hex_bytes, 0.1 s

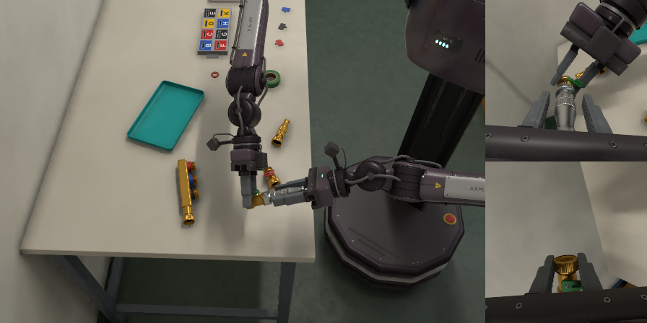R -20 965 553, 4 53 -85, 28 81 51, 31. L 49 941 556, -94 33 -2, 15 48 86, 45. Camera 1902, -3 82 57, 100 4 0

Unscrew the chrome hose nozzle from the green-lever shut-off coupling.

800800800800800800FFF8008008007F87F9802F19
